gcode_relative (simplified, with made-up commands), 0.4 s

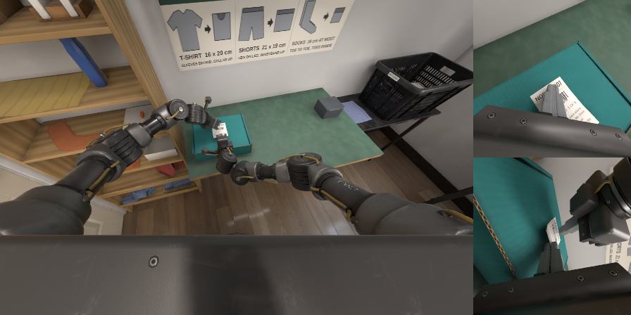R 640 80 94, 93 18 -32, 32 6 95, 0. L 728 100 99, 53 -36 -76, -57 -82 0, 0. Base. Head 0 57. Camera 120 0 710, 54 0 -84, 0 -100 0

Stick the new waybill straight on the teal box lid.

T1 G91 G1 X0.0 Y0.0 Z0.0 A0.0 B0.0 C0.0 S1.9
T2 G91 G1 X-0.1 Y-2.3 Z-6.6
